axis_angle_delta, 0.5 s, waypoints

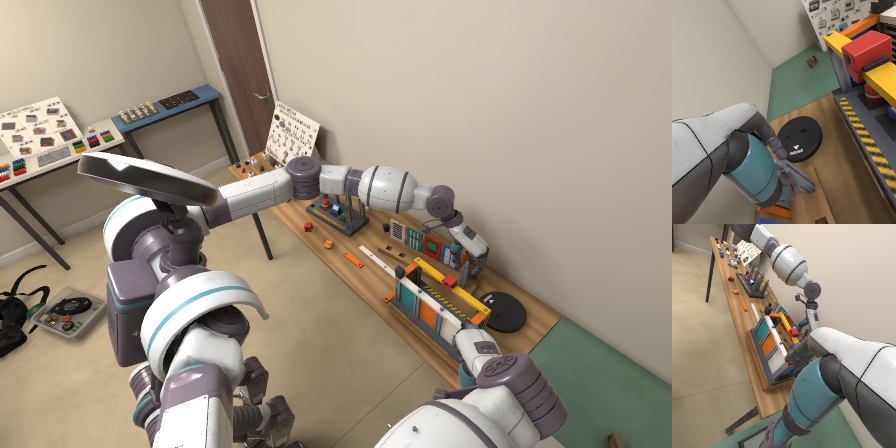R 430 -568 344, 0 0 -100, 71 70 0, 119, tips 21 -14 152, 30 130 154, 6 130 154. L 822 -313 131, 3 -3 -100, -26 97 -4, 19, tips 21 -31 153, 23 -85 155, 8 -54 93. Camera 105 -689 1065, 39 62 -68, 78 -61 -11

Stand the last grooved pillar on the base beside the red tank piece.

right position: 0.0 -0.1 0.0; rotation: 0.03 0.05 1.00 0.2; thumb: 0.0 0.0 0.0; index: 0.0 0.0 0.0; middle: 0.0 0.0 0.0
left position: 0.0 -0.1 0.0; gripper: 0.7; thumb: 0.0 -0.8 0.0; index: 0.1 0.9 0.0; middle: 0.0 0.0 0.0
